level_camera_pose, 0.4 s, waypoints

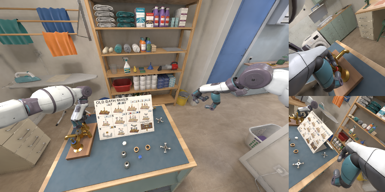R 334 375 421, -2 100 0, -60 -1 80, 18, tips 24 31 133, 26 85 135, 9 55 92. L -463 603 460, 0 100 0, 5 0 100, 9, tips 28 -36 133, 26 -76 135, 9 -55 79. Base. Camera 708, 0 59 81, 100 0 0
R583594355498600500440499580018t500500500i500500500m500500500 L384651365500600500505500600009t500500500i500500500m500500500 B500500500

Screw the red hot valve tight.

R584594355498600500440499580018t500500499 L385651365500600500501500600011t501502500i500499500
